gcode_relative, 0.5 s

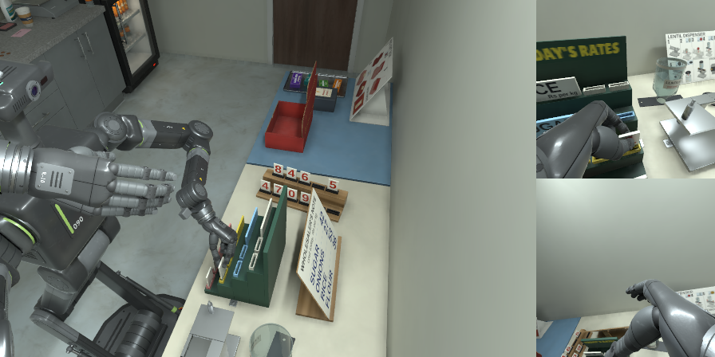R 409 -154 730, 20 78 -60, 97 -23 3, 96, tips 15 -12 123, 21 106 124, 4 106 125, -13 107 122, -28 104 102. L 399 69 144, 8 -55 -83, -99 -11 -3, 0, tips 15 -38 125, 16 -54 126, 6 -44 64, -10 -42 57, -22 -41 52. Base. Camera 710 -496 1106, -20 69 -70, 96 27 -1

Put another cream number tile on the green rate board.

T2 G91 G1 X-0.7 Y0.5 Z-11.1
